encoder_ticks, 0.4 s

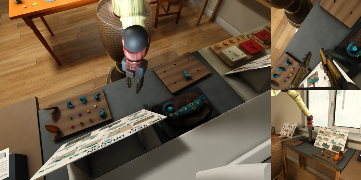R joints 27 11 40 92 -3 38 34, 496 -249 121, -2 -3 -100, 85 52 -3, 36. Torso joints 195. Camera 806 -441 694, -43 27 -86, 56 83 -2
2358,2175,2502,3090,2014,2475,2431,36,195

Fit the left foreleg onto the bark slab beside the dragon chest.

2547,2164,2509,3099,2153,2475,1810,36,195
